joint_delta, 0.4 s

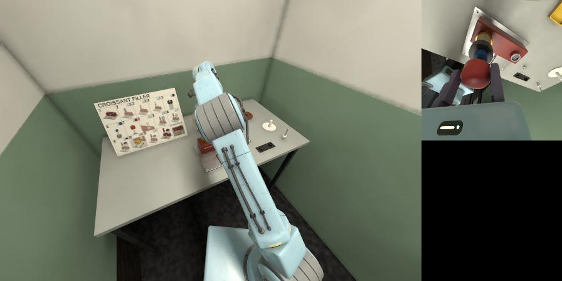R joints -44 43 -38 64 -5 98 89, 605 263 232, -1 -1 -100, 95 -32 -1, 56. Torso joints 437. Base. Head 5 45. Camera 21 191 646, 70 6 -71, 8 -100 0

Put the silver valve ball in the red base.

R501498500495496507498500 B500500500 E500500
